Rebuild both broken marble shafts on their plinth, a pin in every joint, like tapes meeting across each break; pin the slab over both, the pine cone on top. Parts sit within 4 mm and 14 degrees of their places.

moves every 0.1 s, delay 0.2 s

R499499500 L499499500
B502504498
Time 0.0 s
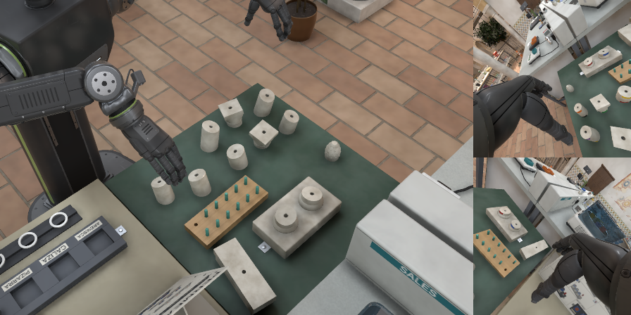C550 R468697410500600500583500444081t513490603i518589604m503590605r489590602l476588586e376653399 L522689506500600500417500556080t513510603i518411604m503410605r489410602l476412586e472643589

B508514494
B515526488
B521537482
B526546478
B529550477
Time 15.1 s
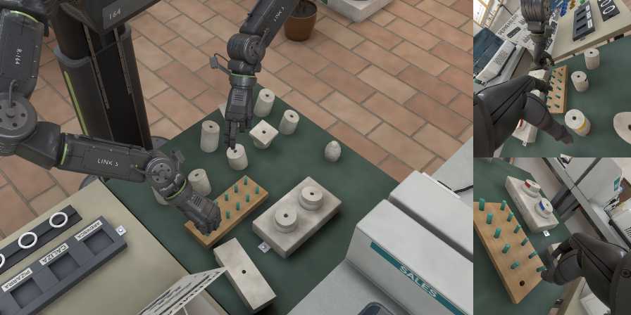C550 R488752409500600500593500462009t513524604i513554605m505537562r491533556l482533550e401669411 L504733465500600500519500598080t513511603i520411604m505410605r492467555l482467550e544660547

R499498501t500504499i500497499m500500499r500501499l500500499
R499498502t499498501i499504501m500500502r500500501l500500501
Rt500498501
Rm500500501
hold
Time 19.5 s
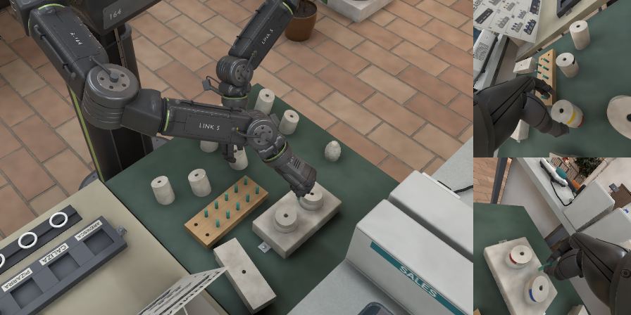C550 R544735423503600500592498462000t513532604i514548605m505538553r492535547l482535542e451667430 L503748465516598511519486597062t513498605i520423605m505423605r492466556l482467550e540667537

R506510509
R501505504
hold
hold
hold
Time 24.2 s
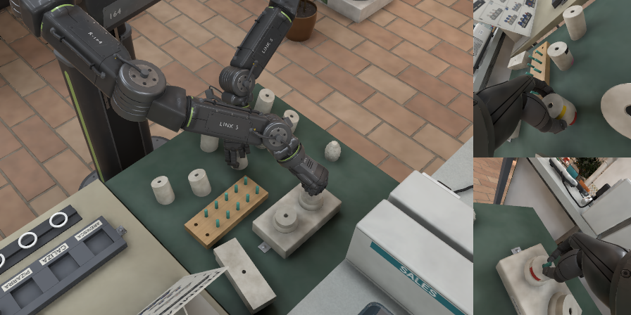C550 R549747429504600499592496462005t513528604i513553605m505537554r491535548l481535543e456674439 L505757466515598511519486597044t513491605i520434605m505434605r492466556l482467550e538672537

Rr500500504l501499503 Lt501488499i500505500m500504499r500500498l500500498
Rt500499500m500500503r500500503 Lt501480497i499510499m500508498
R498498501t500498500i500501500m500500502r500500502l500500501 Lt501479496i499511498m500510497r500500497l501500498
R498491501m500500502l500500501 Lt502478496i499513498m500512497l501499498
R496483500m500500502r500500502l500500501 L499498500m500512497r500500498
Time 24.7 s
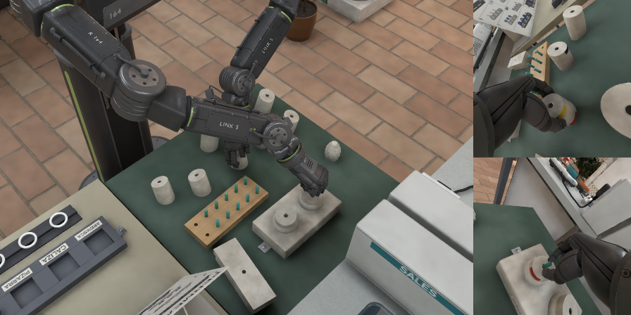C550 R549746430504600499592496462006t513526604i513553605m505536559r491534553l482533547e456674438 L505757466515598511519486597041t513488605i520434606m505434605r492466554l482467549e538672537

R488480499m500500502l500500501 L499491500r500500498l501500498
R477482498r500500502l500500501 L501482499500499500500t502478495r500500498l500500498
R460490496500499501500l500500501e467487466 L508474493499497500500
R446496494l501500501e457489462 L517469486499494501500r500500498l500500498
R436503493e450494463 L528467477498491502500
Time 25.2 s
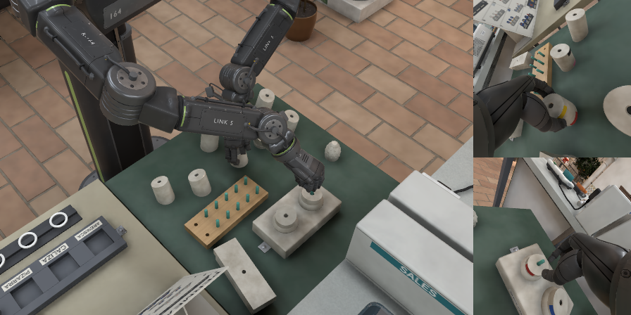C550 R541740428504600498592496462008t513524604i513554605m505536562r491534555l482533549e449670429 L507751465515598511517487598041t513489605i520435606m505435605r492466551l482467546e539669538

R432508492501500502500l501500501e447498468 L537466471496487503500r500500498l500500498
R432511492502500502500e445500473 L543468466495484504500
R432513492e445501478 L545471465494483504500
R432514493501500502500 L546473464494482504500
R433516494501500502500 L547475464494482504500r500499499l500499499
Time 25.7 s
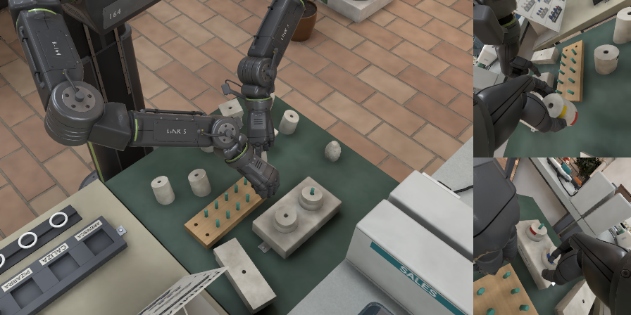C550 R515743425503600499592497462008t513524604i513554605m505536562r491534556l482533550e425668415 L521739452508599508499492600041t513489604i520435606m506435605r492467549l482467544e541661536

R438516494501500502500 L547477464494483504500
R446516494501499502500 L547480464495484503500e489499477
R459514496 L544485466495487502500e486501474
R471512498 L539491470496490502500r500499499l500499500
R484508500 L529499479497494501500
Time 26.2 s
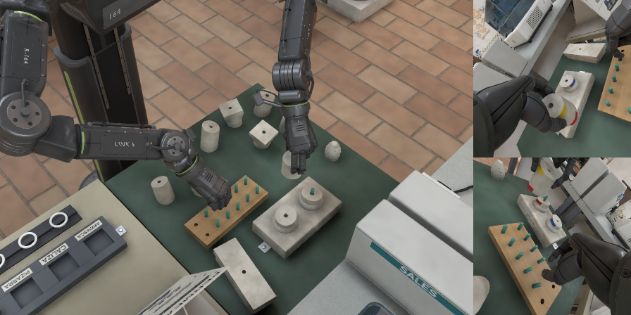C550 R489750422501600500593499463008t513524604i513554605m505536562r491534556l482533550e404670412 L543730434500600502473499596041t513489604i520435606m505435605r492466548l482466543e537660528

L518505487
L509505494
R499499501
hold
L499499502500499499500
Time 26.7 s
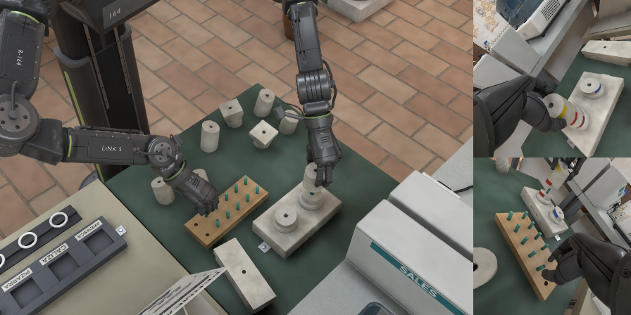C550 R486752422500600500593500463008t513524604i513554605m505536562r491534556l482533550e401670412 L550732429499600500470500595041t513489604i520435606m506435605r492465547l482465543e532664522

hold
hold
hold
hold
hold
R500499502
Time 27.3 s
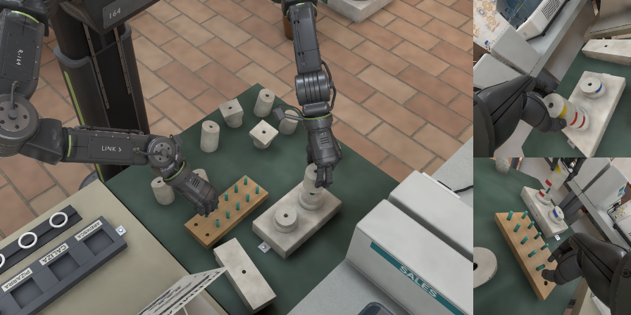C550 R486752421500600500593500463008t513524604i513554605m505536562r491534556l482533550e401670412 L550732429500600500469500595041t513489604i520435606m506435605r492465547l482465543e532664522

R501499502 L499497503
hold
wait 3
R499500501 L499499501499501500500
R500501502500501500500 L500500501
R500503502 L500502501499501500500
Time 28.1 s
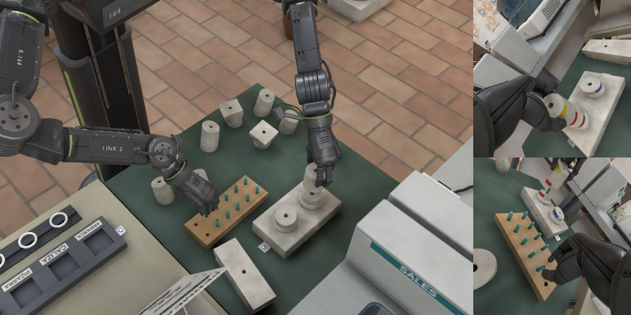C550 R486752422500600500593500463008t513524604i513554605m505536562r491534556l482533550e401670412 L550732429500600500469500595041t513489604i520435606m505435605r492465547l482465543e533663522

R500504502 L499503502499501500500
R500505501 L499504502
R499505501 L499504502
R500505501 L499504502
R500505501 L499504502
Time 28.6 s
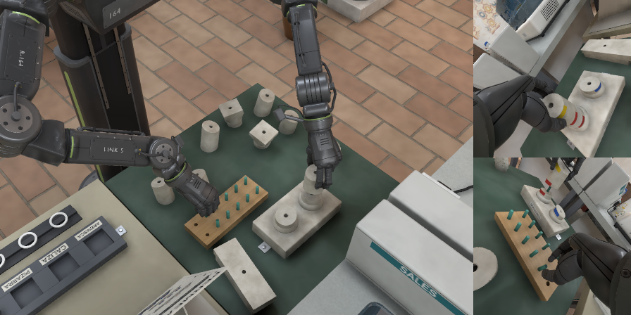C550 R486754422500600500592500462008t513524604i513554605m505536562r491534556l482533550e402672412 L550734429500600499471501596041t513489604i520435606m505435605r492465547l482465543e532665522

R500505501499500500500 L499504501
R499505502 L499504501
R499504502 L499504501
L499504502
L499505502
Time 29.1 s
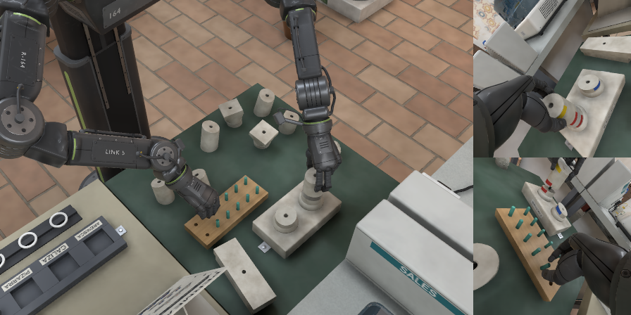C550 R486756422500600500592500462008t513524604i513554605m505536562r491534556l482533550e402673413 L550736429500600499470501596041t513489604i520435606m505435605r492465547l482465543e531667522

L499505502
L499504501
L499504501
hold
L499501502
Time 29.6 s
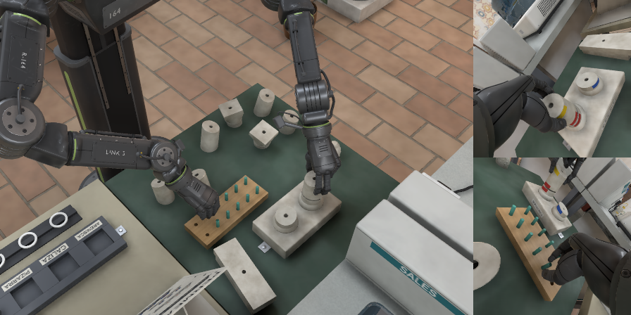C550 R486757422500600500592500462008t513524604i513554605m505536562r491534556l482533550e402673413 L550739429500600499471501596041t513489604i520435606m505435605r492465547l482465543e530669521

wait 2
Lt500481497i498510498m500510497r499499500
Rt500502500i500498500 L499500502t500487499i499507499m500507499
Rt500504500i500496500 Lt500496500i500503500m500502500r500499500
Rt500504500i500496500 Lt501500500i501500500m500499500r501501500
Rt500504500i500495500 Lt500501500i500499500m500499500
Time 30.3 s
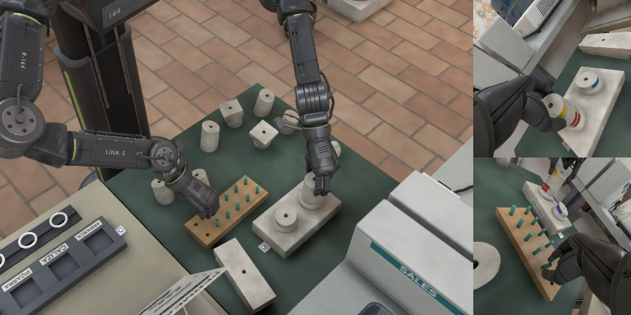C550 R486757422500600500592500462006t513526604i513553605m505536562r491534556l482533550e402673413 L550740429500600499471501596042t513490605i520435606m506435606r491464547l481465543e530669521

Rt500504500i501495500 Lt500501500i500498500m500498500
R500499500t500504500i501495500 Lt500502500i500497500m500498500
Rt500504500 Lt500505500i500494500m500494500r500500501l500501501
Rt500503499i500496499r500500499 Lt500508500i500491500m500491500r500502502l500500502
Rt501507497i501492496m500500498r500500497l500500498 Lt500505500i499493500m500493500r499501505l500501503
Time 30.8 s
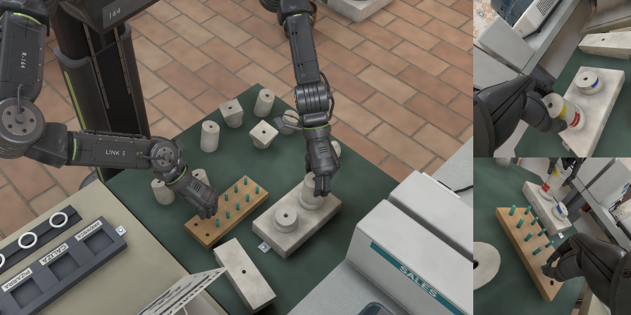C550 R486757422500600500592500462000t513530605i514548606m505536562r491534556l482533550e402673413 L550740429500600499471501596047t513492605i521432606m506432606r492465547l482465543e530669521

Rt501508497i502491496m500500497 Lr499501504l501502504
R500498501t501510497i502490497 L499497502l501502504
R500492502m500500497r500500498l501500498 L499490502r500499503l500500502
R500484502m500500497r500500498 L499481502t500501500m500499500r500499503l500500502
R503474501r500500498l501500498 L498471503
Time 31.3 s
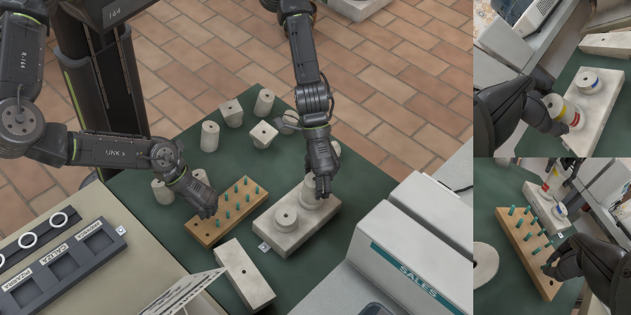C550 R487756422500600500592500462000t513531604i514547606m506536559r491534553l482533548e402673413 L550739429500600499470501596061t513497605i520424606m506424606r492467552l482467548e530669521

R510467500m500500497r500500498l500500498e505481494 L495466506e512477509
R525464497500500499500e518480495 L486469515499500500500r500500501l500500501
R540465494m500500498r500500498l500500498 L476478525498500501500
R553471492500500499500 L466488535498501502500
R561478492499500499500m500501498r500501498l500501499 L459497541498501503500
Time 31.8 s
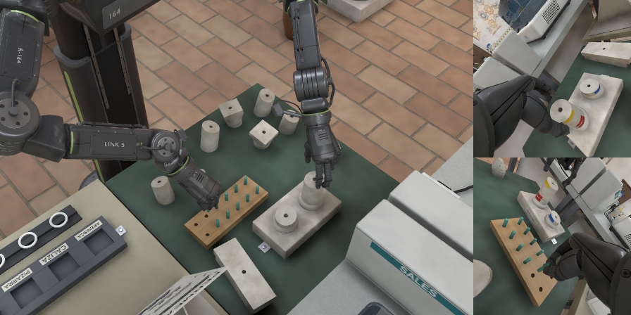C550 R492745421501600500592499462000t513531604i514547606m506536555r492534550l482533545e406666411 L547728432501600498470502595062t513498605i520424606m506424606r492466555l482467550e537659528

R564485491499500498500 L454505545497501503500
R565490491e558498517 L453510545497501503500
R561495491499500498500e557500521 L452513545496501503500
R554499492t502509497r500501499l500501499 L453514544496501504500
R541502494 L453516545496501504500
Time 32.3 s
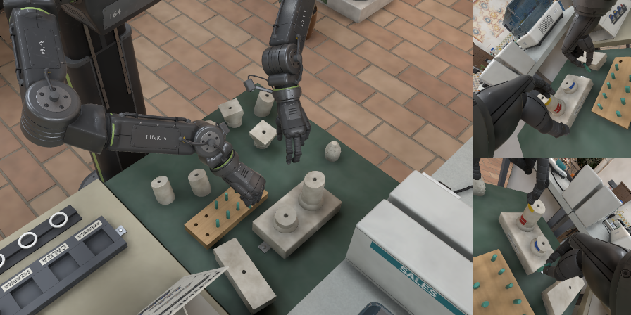C550 R521737416502600500592498462000t513531604i514547606m506537553r492535548l482534544e429664416 L528729451497600492471507596062t513498605i520424606m506423606r492466555l482467550e544661545

R528504496 L453518544497501504500e500525530
R514504498 L453519543497501503500e498525528
L453520543497501503500e495527526
L454520542497501503500e492529526
R499500501499500499500 L455520541497501502500e490530525
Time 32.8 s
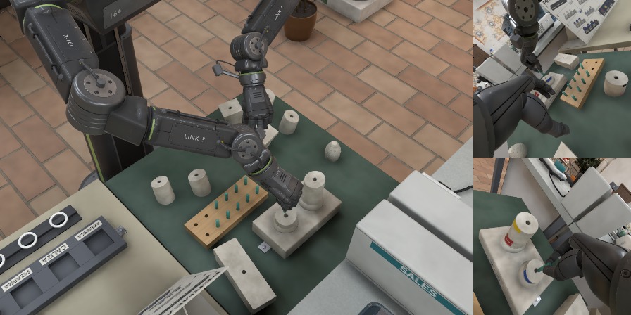C550 R533738414503600499592497462000t513531604i514547606m506537553r492535547l482535543e440666422 L508736469493599487472511595062t513498605i520424606m506423606r492466555l482467550e543672558

L459520538497501502500e489527522
L464519532
L473516524
R499499500 L481513516
L489508509
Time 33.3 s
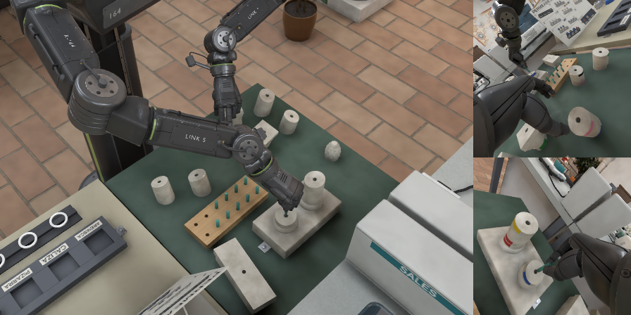C550 R533738414503600499592496462000t513531604i514547606m506537553r492535547l482535543e440666422 L492744484490598483473514595062t513498605i520424606m506423606r492466555l482467550e539684568

hold
hold
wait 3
L499500500
R498500500 L499500499
hold
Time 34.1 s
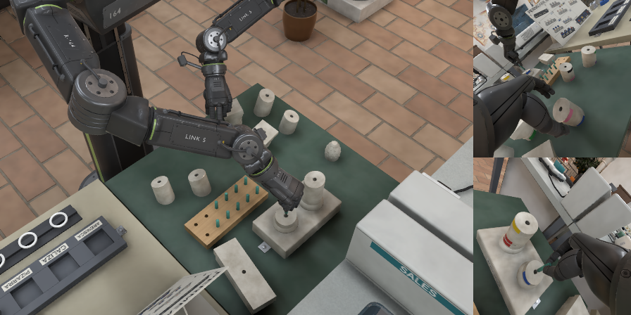C550 R533738414503600498592496462000t513531604i514547606m506537553r492535547l482535543e440666422 L489747487490598483473514595062t513498605i520424606m506423606r492466555l482467550e538686569

hold
hold
hold
R499500501500500499500 L499501500500502500500
R499501502500500498500 L499502499500504500500
R499503502 L499504498
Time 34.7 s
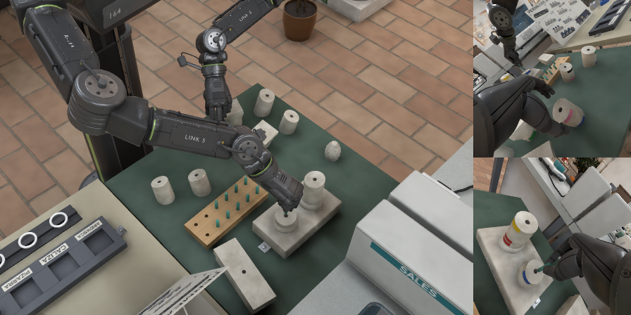C550 R533739414504600498592496462000t513531604i514547606m506537553r492535547l482535543e440666422 L489747486490598483473514595062t513498605i520424606m506423606r492466555l482467550e538686568

R499505502 L499505498
R499506501 L499505499
R499506501 L499505499
R499506501 L499505500
R499506501 L499506500
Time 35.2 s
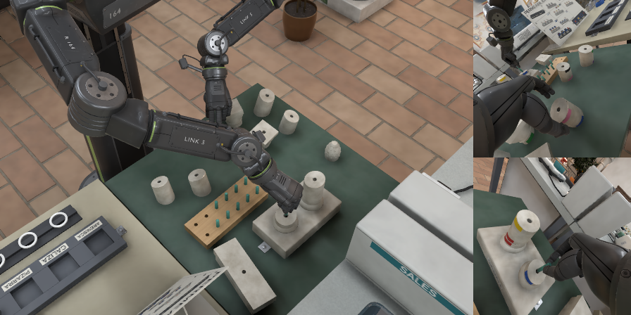C550 R533741414505600499592495462000t513531604i514547606m506537553r492535547l482535543e440668422 L488749486489598484476514596062t513498605i520424606m506423606r492466555l482467550e537687568

R499506501t503509497i501490496r500501499 L498506500
R499506500 L498506499
R499506500 L498506499
R498506500 L499506499
R498506501 L499506499
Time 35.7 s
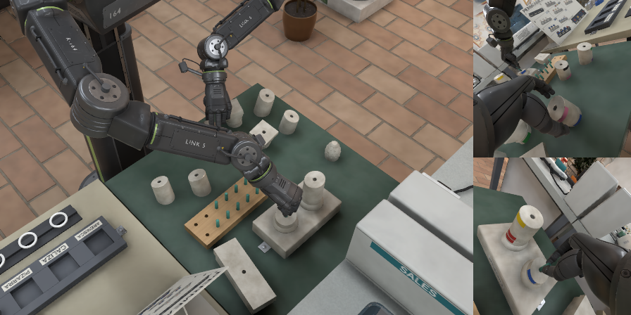C550 R533744414505600499592495462000t515530604i514546606m506537553r492536547l482535543e441670423 L488752485489598484476514596062t513498605i520424606m506423606r492466555l482467550e537689567

R499505501t500509497 L498505500
R499503501 L498505500
L499505500
R499500501 L499504500
hold
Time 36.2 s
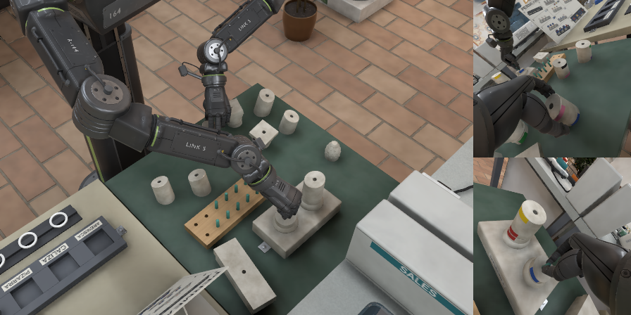C550 R533746414505600499592495462000t515530604i514546606m506537553r492536547l482535543e441671424 L488755485489598484476514596062t513498605i520424606m506423606r492466555l482467550e536690567

L499500500
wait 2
Rt500505499i501495499 Lt500495500i500503500m500505500
Rt501500500i500499500
Rt500499500i500501500
Rt500498500i500501500 Lt500496500i500503500m500505500
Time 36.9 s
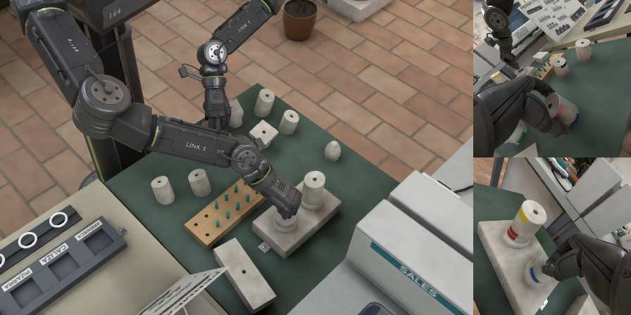C550 R533746414505600499592495462000t515530605i514547606m506537553r492536547l482535543e441671424 L488755485489598484476514596055t513495605i520426606m506428606r492466555l482467550e535690567

Rt500498500i500502500 Lt500496500i500503500m500505500
Rt500497500i500503500 Lt500496500i500503500m500505500
Rt500496500i499504500 Lt499496500i500504500m500506500
Rt499498500i499504500m500498503r500499501l500499501 Lt499496500m500506500
Rm500499506r500498505l500498504 Lt500501500i500504500m500501500
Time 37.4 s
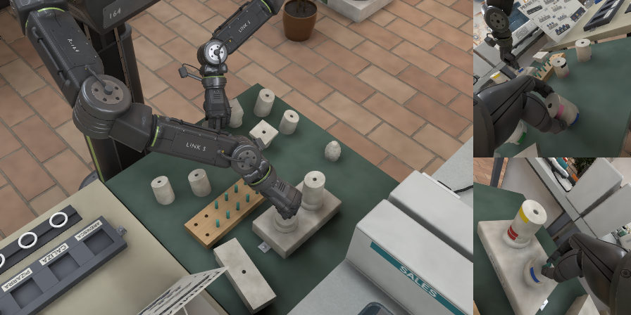C550 R533746414505600499592495462006t514525605i513551606m506537553r492536547l482535543e441671424 L488755485489598484476514596046t513491605i520431606m506434606r492466555l482467550e535690567

Rt499500500m500499506r500499504l500499503 Li500505500
Rt499500500m500500503r500498504l501498503
Rm500500502r500499504l501499504 Li500501500m500502499
Rm500500502r500499504 Lt500491499i500504499m500505498r500500499
Rr500501503 Lt501483498i500508499m499509498r500500497l501500498
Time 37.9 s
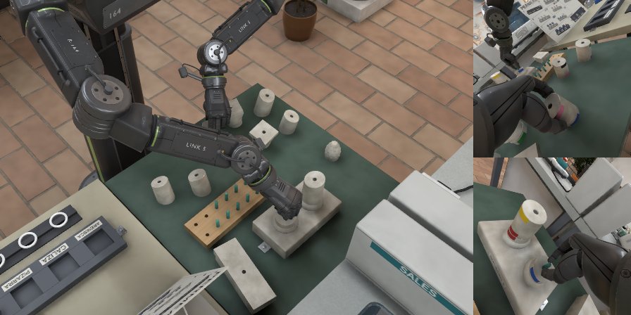C550 R533746414505600499592495462007t513525605i513553606m506536559r492533553l482532548e441671424 L488755485489598484476514596045t513492605i520434606m506434606r492466555l482467550e535690567

Rm500500502r500500501 Lt501477496i499510498m499511497
Rr500500501 Li499510498
R499494501i500501500 L499495500t502478496i499512498m500512497r500500498l501500498e503496497
R498485501m500501501 L499486500r500500498e506491497
R493480501 L502476494m500512497r500500498l500500498e508486492
